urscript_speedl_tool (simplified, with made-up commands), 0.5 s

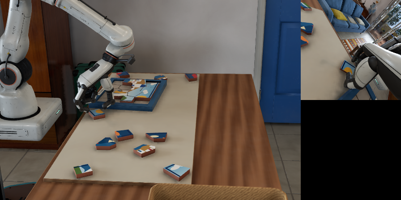R -227 664 1577, 0 100 -1, -90 0 -44, 30, tips 23 30 157, 23 102 158, 9 62 105, -14 57 94, -31 55 85. Base. Camera 697, -1 37 93, 100 3 0

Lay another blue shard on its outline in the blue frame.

speedl(in_tool([0.000, 0.000, 0.021, 0.00, 0.00, 0.00]), a=5)
rq_move(199)
set_thumb([0.000, 0.000, 0.000])
set_index([0.000, 0.000, 0.000])
set_middle([0.000, 0.000, 0.000])
set_ring([0.000, 0.000, 0.000])
set_little([0.000, 0.000, 0.000])
set_base([0.000, 0.000, 0.000])
